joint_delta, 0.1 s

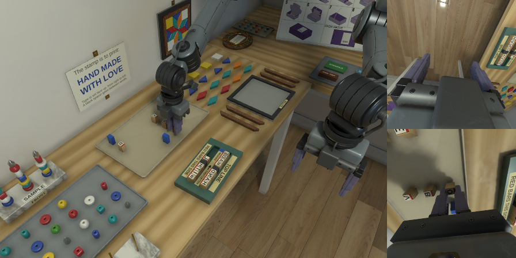R joints -21 0 -5 89 5 -69 -1, 273 -221 37, 0 0 -100, -3 100 0, 19. L joints -15 -9 12 115 -35 -100 20, 330 240 216, 0 0 -100, 0 -100 0, 94. Torso joints 772. Base. Camera 778 247 725, -56 -43 -71, -60 80 -1

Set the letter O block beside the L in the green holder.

R493503498523500484498492 B500500500
